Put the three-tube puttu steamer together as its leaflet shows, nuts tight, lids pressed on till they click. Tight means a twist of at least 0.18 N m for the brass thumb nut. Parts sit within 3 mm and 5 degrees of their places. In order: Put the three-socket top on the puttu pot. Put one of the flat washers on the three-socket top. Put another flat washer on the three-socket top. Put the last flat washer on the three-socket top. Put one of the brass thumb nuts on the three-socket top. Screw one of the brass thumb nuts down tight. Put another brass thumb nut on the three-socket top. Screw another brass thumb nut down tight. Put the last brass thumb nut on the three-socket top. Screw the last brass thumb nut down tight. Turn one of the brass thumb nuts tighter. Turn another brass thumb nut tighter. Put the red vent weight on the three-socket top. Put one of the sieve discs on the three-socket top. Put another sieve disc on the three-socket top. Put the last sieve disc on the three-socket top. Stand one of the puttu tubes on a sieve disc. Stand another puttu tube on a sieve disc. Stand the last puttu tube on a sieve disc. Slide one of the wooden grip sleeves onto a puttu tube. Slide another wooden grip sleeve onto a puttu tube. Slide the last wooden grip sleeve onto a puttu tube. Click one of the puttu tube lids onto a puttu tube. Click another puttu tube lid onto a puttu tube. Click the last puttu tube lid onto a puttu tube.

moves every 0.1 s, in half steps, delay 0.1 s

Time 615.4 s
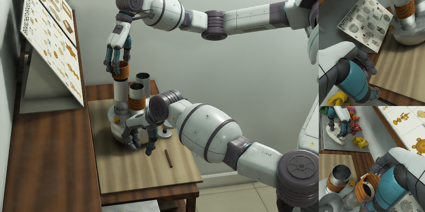C531 R465711672500600500451500413059t521518653i534597655m509598654e565700748 L489744582500600500581500441033t522469653i534416655m509416654e592699488

R500518500
R501522498499500497500
R500518500
R500520500
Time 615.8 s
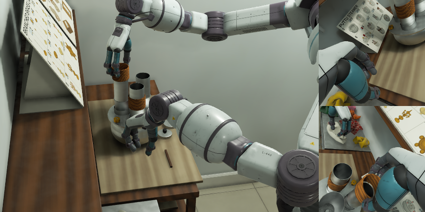C531 R466715672501600500451500413059t521518653i534597655m509598654e565702747 L489744582500600500581500441033t522469653i534416655m509416654e592699488

R500526500t502522497m500489498
R500538500
R500548500
R500558500
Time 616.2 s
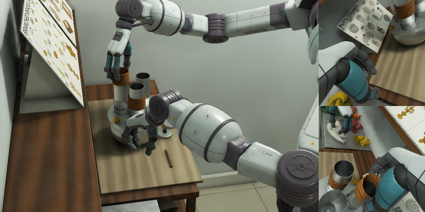C531 R466721672501600500451500413060t521518653i534597655m509598655e567705747 L489744582500600500581500441033t522469653i534416655m509416654e592699488

R500560500
R500556500
R500550500
R500538500
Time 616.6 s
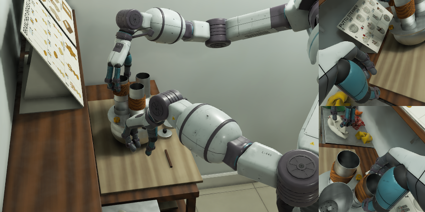C531 R465732672501600500451500413060t521518653i534597655m509598655e569710747 L489744582500600500581500441033t522469653i534416655m509416654e592699488

R500528500
R500512500
R500504500
hold
